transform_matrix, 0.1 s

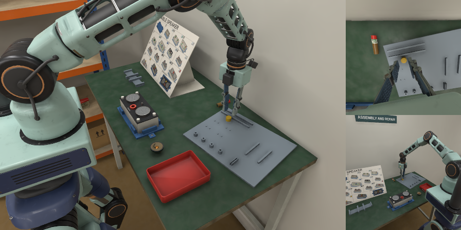R 623 65 68, 1 0 -100, 33 -95 0, 31. Base. Camera 119 -537 635, 31 72 -62, 91 -42 -3
matrix: 0.946 0.325 0.005 0.623 0.325 -0.946 0.000 0.065 0.005 0.001 -1.000 0.068; gripper: 0.031
base: 0.000 0.000 0.000

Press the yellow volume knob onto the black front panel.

matrix: 0.945 0.326 0.008 0.623 0.326 -0.945 -0.001 0.065 0.007 0.004 -1.000 0.068
